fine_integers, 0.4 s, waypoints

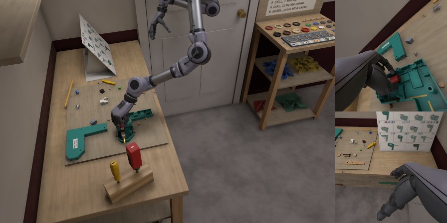R 222 -64 1049, -37 44 -82, 92 6 -39, 96, tips 15 -12 123, 26 105 124, 5 106 125, -16 106 122, -40 102 103. L 344 611 909, -3 14 -99, -81 -58 -6, 15, tips 16 -25 124, 22 -65 125, 5 -45 62, -12 -43 55, -28 -40 51. Base. Camera -9 1506 1846, 10 -73 -68, -99 -10 -4
22191,-6434,104920,-18224,-17604,-495,9600,1501,-1205,12306,2592,10543,12444,500,10634,12532,-1610,10619,12174,-3972,10203,10318,34411,61099,90920,-26901,13780,1391,1468,1567,-2511,12450,2204,-6476,12532,500,-4483,6244,-1178,-4287,5542,-2781,-4045,5063,0,0,0

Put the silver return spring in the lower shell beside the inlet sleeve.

22202,-6425,104917,-18226,-17606,-496,9600,1499,-1201,12307,2592,10539,12445,500,10631,12533,-1610,10615,12175,-3972,10200,10320,34430,61080,92923,-26904,13782,1396,1374,1540,-2568,12388,2204,-6576,12532,500,-4378,7209,-1157,-4036,6476,-2743,-3788,5848,1,4,0
